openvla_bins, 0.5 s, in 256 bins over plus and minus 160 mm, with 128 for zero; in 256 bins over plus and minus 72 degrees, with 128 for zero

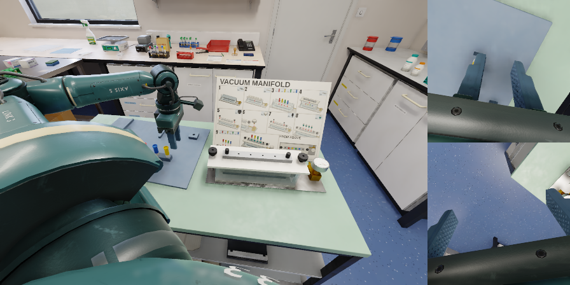R 356 7 98, 0 76 64, -68 -48 56, 110. L -128 -4 590, 0 76 65, -13 64 -76, 33. Base. Head 47 40. Camera 511, 0 -77 -64

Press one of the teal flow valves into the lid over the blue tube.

128 128 128 128 128 128 255 13 129 146 128 130 130 75 128 128 128 128 128
